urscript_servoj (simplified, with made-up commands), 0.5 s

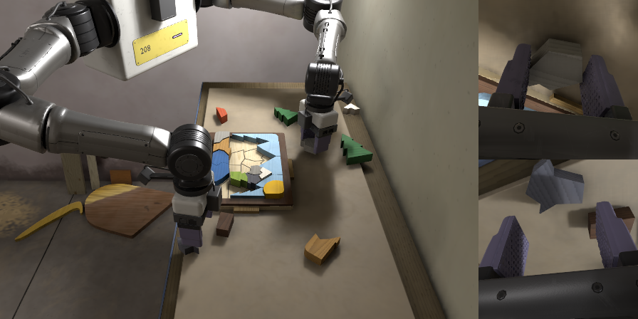R joints 97 59 -109 99 -89 76 14, 523 -366 73, 1 0 -100, -43 90 -1, 66. L joints 86 19 -97 86 86 -81 129, 556 47 50, 0 1 -100, 88 -47 0, 49. Torso joints 411. Base. Camera 915 -758 653, -47 64 -61, 80 60 0
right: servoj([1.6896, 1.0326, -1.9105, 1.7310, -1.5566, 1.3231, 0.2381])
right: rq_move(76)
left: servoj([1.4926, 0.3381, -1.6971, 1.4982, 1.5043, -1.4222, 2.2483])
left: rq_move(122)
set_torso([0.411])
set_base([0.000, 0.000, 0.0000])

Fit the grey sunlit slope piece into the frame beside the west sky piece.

right: servoj([1.6864, 1.0320, -1.9120, 1.7300, -1.5590, 1.3193, 0.2383])
left: servoj([1.5430, 0.3345, -1.6585, 1.5450, 1.5492, -1.4779, 1.9649])
left: rq_move(139)
set_torso([0.413])
set_base([0.000, 0.000, 0.0004])
